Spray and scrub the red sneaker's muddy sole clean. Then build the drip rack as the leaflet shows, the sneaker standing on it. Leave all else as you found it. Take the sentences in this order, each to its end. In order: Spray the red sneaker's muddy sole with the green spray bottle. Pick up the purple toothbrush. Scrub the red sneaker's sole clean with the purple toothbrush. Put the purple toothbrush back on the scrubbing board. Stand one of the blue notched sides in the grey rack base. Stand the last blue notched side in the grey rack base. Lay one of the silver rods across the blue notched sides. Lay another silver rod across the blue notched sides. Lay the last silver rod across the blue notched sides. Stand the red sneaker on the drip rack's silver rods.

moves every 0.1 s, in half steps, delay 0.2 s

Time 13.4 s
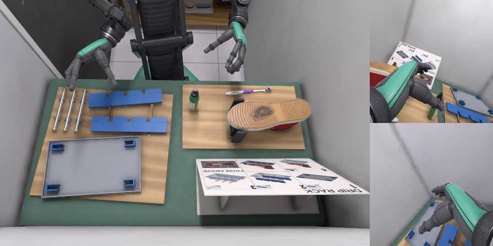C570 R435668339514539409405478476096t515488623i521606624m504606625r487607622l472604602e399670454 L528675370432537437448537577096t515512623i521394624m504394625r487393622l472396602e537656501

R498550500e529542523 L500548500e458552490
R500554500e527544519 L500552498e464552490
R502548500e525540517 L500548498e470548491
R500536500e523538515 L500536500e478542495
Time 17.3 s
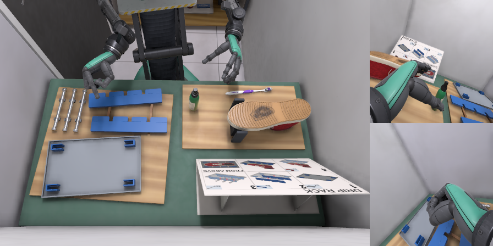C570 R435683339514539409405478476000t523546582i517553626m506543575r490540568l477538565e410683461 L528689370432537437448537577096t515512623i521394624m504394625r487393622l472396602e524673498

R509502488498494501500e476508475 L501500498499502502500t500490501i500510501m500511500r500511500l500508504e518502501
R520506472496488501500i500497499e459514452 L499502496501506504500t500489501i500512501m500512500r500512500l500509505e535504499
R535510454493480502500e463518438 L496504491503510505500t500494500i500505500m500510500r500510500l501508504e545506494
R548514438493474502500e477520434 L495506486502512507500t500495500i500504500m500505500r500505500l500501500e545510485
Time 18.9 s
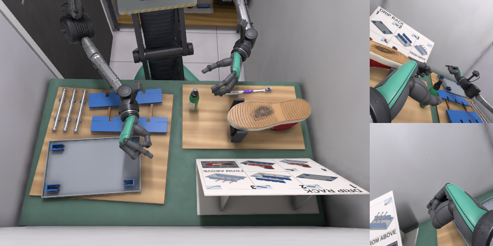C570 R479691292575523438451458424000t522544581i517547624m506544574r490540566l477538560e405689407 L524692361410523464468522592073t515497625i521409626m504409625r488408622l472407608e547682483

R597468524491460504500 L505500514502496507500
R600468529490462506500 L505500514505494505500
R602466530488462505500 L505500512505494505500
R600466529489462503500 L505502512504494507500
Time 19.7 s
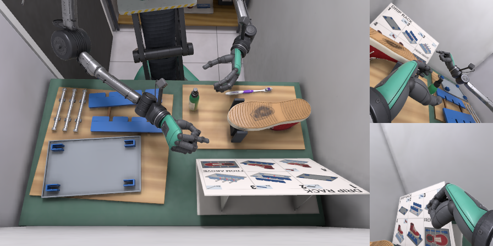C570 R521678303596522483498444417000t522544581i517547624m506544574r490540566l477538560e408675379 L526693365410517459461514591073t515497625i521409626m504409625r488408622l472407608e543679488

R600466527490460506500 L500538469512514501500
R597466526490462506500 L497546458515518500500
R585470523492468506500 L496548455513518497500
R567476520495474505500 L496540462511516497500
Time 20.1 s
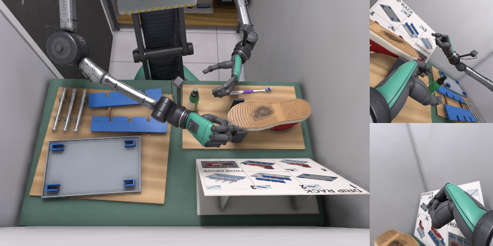C570 R544671310596526510525438426000t522544581i517547624m506544574r490540566l477538560e419657362 L526702359406519470471505596073t515497625i521409626m504409625r488408622l472407608e550682480

R546482515495482503500 L497528474507510498500
R526488509498490501500 L498516485505506497500
R511494505
hold
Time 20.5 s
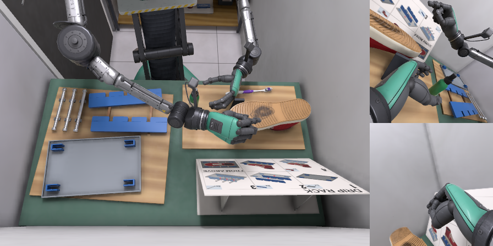C570 R553668313594528520534437431000t522544581i517547624m506544574r490540566l477538560e430648358 L525707354405521478478501597073t515497625i521409626m504409625r488408622l472407608e555685470

hold
L494500498t500499500i500501500m500502500r500502500l500502501
L484502498t500496500i500504500m500505500r500505500l501505501
L471506494r500505500
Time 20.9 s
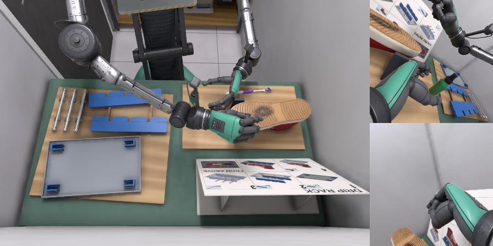C570 R553668313594528520534437430000t522544581i517547624m506544574r490540566l477538560e430648358 L524707354405522478478501597073t515497625i521409626m504409625r488408622l472407608e555685470

L461508491t500496500i500504500m500505500r500505500l500505501
L458508488t500496500i500504500m500505500r500505500l500506500
L459508491i500504500m500505500r500505500l500506500
L469508494t500496500i500504500m500505500r500505500l500505500
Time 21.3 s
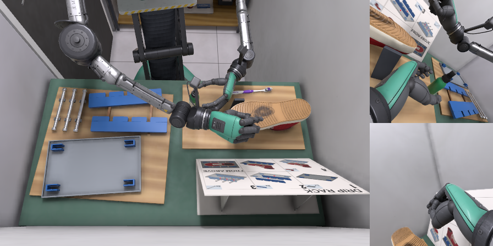C570 R553668313594528520534437430000t522544581i517547624m506544574r490540566l477538560e430648358 L517709352405522478478501597063t515493625i521414626m504415625r488414622l473414609e553686469

L478504496t500497500i500505500m500505500r500505500l500505500e497502497
L490502497t500496500i500505500m500505500r500505500l500505500e502500499
Lt500496500i500505500m500505500r500505500l500505500e502500501
L500500500t500496500i500505500m500505500r500505500l500505500
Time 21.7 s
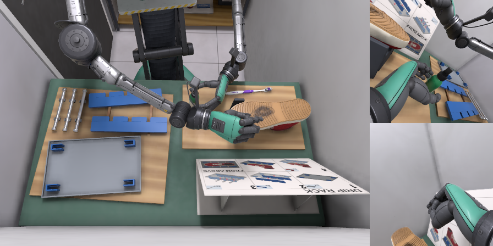C570 R553668313594528520534437430000t522544581i517547624m506544574r490540566l477538560e430648358 L512710351405522478478501597053t515489625i521420626m504421625r488420622l473421609e551687468

Lt500496500i500505500m500505500r500505500l500505500
Lt500496500i500505500m500505500r500505500l500505500
Lt500495500i500506500m500505500r500505500l500505500
Lt500495500i500506500m500505500r500505500l500505500
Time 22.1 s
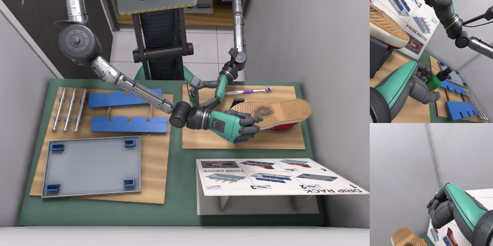C570 R553668313594528520534437430000t522544581i517547624m506544574r490540566l477538560e430648358 L512710351405522478478501597041t515483625i521426626m504428625r488427622l473428609e551687468

Lt500495500i500506500m500505500r500505500l500505500
Lt500495500i500506500m500505500r500505500l500505500
Lt500494500i500506500m500501500r500505500l500505500
Lt500499500i500506500r500505500l500505500
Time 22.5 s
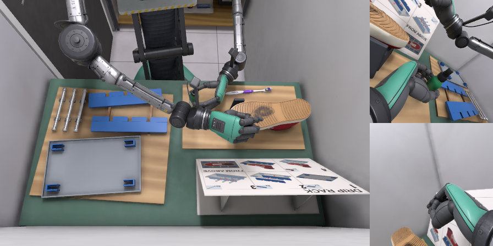C570 R553668313594528520534437430000t522544581i517547624m506544574r490540566l477538560e430648358 L512710351405522478478501597032t515480625i521433626m504432626r488433622l473433609e551687468

Lt500486497i500506498m500504498r500501500l500502500
Lt502473492i500512496m500508497r500503499
Lt503461485i499517493m500510496r500505498
L500498500t503463486
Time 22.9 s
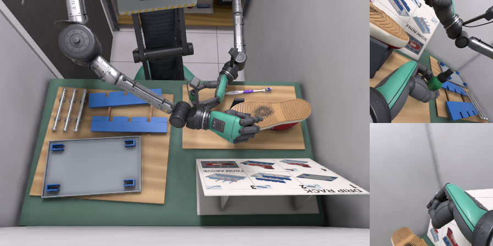C570 R553668313594528520534437430000t522544581i517547624m506544574r490540566l477538560e430648358 L512710351405522478478501597029t516478624i521434626m504433625r487434622l472437609e551687468

L500492500i499520493m500511497l500502500
L500484500t502465487m501512496
L502468501500498500500i500522492l500501500
R501498502 L506456502
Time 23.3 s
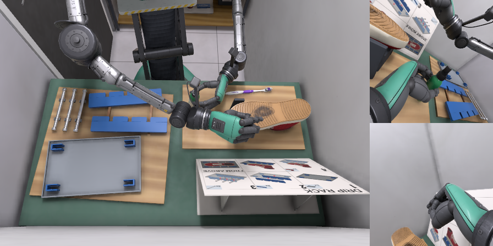C570 R553668313594528520534437430000t522544581i517547624m506544574r490540566l477538560e430648358 L512709351405522478478501597028t517476624i521434626m504433625r487435622l472438609e552687468

R504498507499498502500 L519448505502496494500
R509500513501498504500 L537444510505492489500
R516500519504496509500 L558448516509486484500
R520500524505496512500 L575456520512482480500
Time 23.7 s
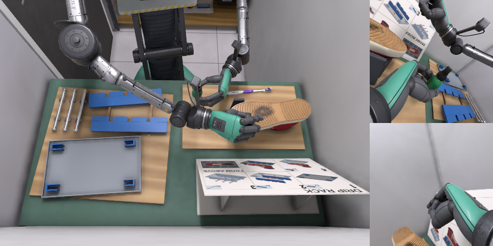C570 R554668315593530521536438430000t522544581i517547624m506544574r490540566l477538560e430647358 L518697353407528474473499596028t517476624i522434626m504433625r487435622l472438609e559683471

R523498529505494514500 L587460524513480476500t500465487i498521493
R525500532505494514500 L593464523513480475500
R526498534505494514500 L596468520514478473500
R526500534506494516500 L598472514514478473500
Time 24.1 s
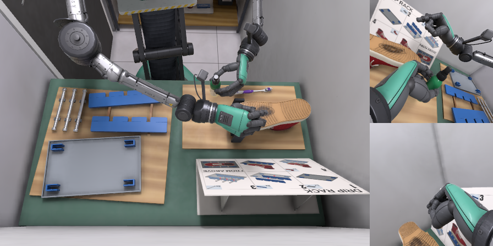C570 R558668320589537526544443430000t522544581i517547624m506544574r490540566l477538560e432644357 L534691357417543466461497592028t516476624i520434626m504433625r487435622l472438609e570672480

R526498534506494516500 L600478506514480471500
R528498535506494516500 L601484501514480471500
R532500536506494516500 L605490495514478471500
R532500536506494516500 L606492491514478471500
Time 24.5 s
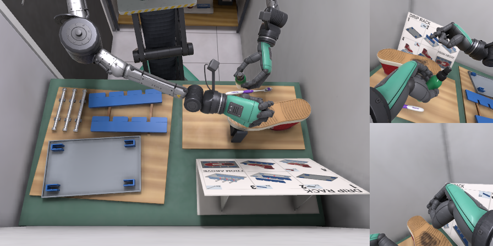C570 R564668328584545531552452430000t522544581i517547624m506544574r490540566l477538560e435639356 L554687358433563460448498585028t516476624i520434626m504433625r487435622l472438609e573667483

R529498537506494516500 L606494490516480471500
R527498536505494518500 L605492489516480471500
R527500532506494516500 L594494490513482475500
R523500529507494514500 L581494493510484478500
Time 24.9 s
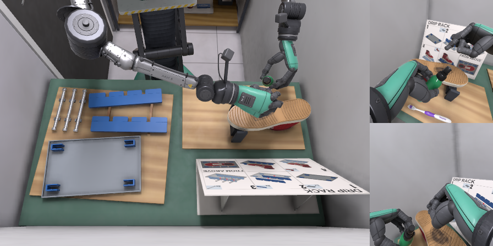C570 R570668335576553537561462430000t522544581i517547624m506544574r490540566l477538560e441631356 L577686356454579459435502576028t516476624i520434626m504433625r487435622l472438609e579664478

R517500521504496509500 L559496495509488482500
R511498513502498507500 L538496496506492487500
L517498498t499466487r501506498
L504498499501498498500
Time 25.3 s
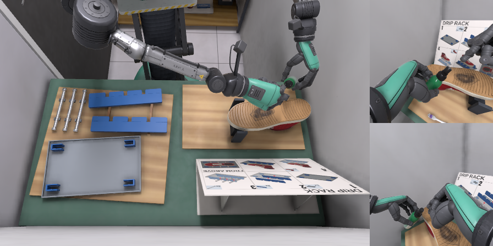C570 R574669340571558541566469431000t522544581i517547624m506544574r490540566l477538560e447623357 L591685354469587461429506570028t516476624i520434626m504433625r487435622l472438609e583662475

hold
hold
hold
hold
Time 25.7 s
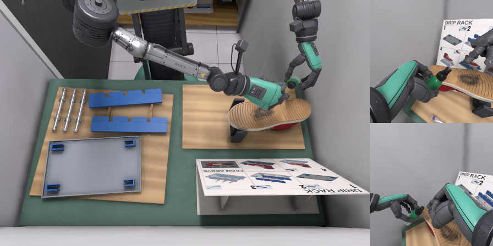C570 R574669340570558541566469431000t522544581i517547624m506544574r490540566l477538560e447622357 L591685354469587461429506570028t515476624i520434626m504433625r487435622l472438609e583662474

R505500504
R511504507
R518510511e515520506
R525514515e520528510
R528518520e522532512
R526522519e521532514
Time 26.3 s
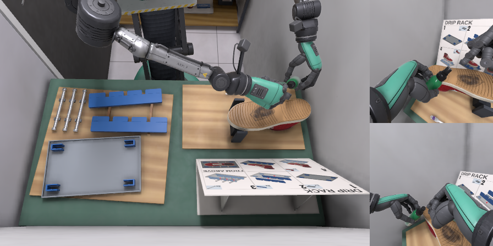C570 R577670342570558541566469431000t522544581i517547624m506544574r490540566l477538560e450625358 L591685354469587461429506570028t515476624i520434626m504433625r487435622l472438609e583662474

R520524518e517532513
R516520517
R512518516
R510516515
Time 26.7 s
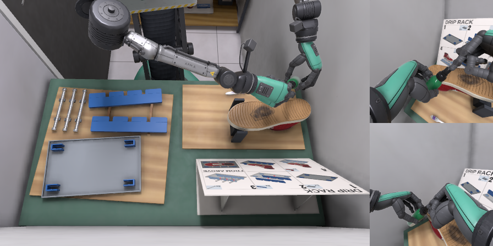C570 R582674345571558541565469431000t521544581i518546624m506544574r490540566l477538560e454631361 L592686355469587461429506570028t514476624i520434626m504433626r487435622l472438609e583662475

hold
R506510510
R502504507
R497498503
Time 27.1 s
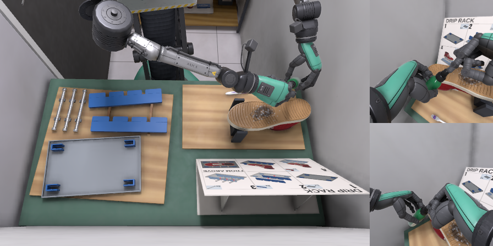C570 R583675346571557541565469431000t521543581i518544623m506544574r490540566l477538560e454632361 L592687355469587462428505570028t513476624i519434626m504433626r487434622l472438609e583662475

R491490495i499504501
R485482488i499505502
R480474482
R479470480
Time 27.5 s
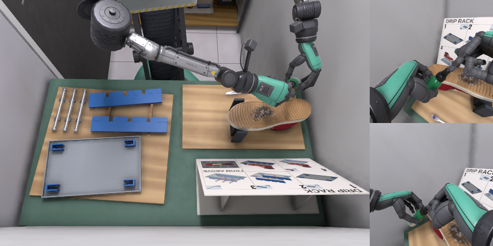C570 R581674345571558541565469431000t521543581i518545624m506544574r490540566l477538560e453629360 L592686355469587461429506570028t514476624i519434626m504433626r487434622l472438609e583662474

R482476483i500501500
R489484489 Lt503466488m500513495r501506498
hold
Ri500502501
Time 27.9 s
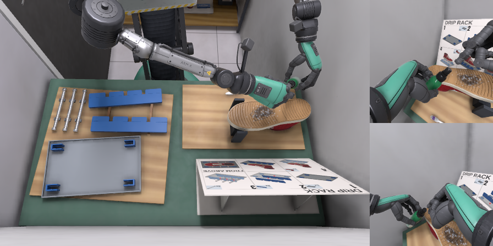C570 R577669341570558541565469431000t521544581i517547624m506544574r490540566l477538560e450624358 L591685354469587461429506570028t514476624i520434626m504433626r487434622l472438609e583662474

Ri500502501
hold
R498498499 L498498499
R494492498499498498500e493506496 L487500501499502502500
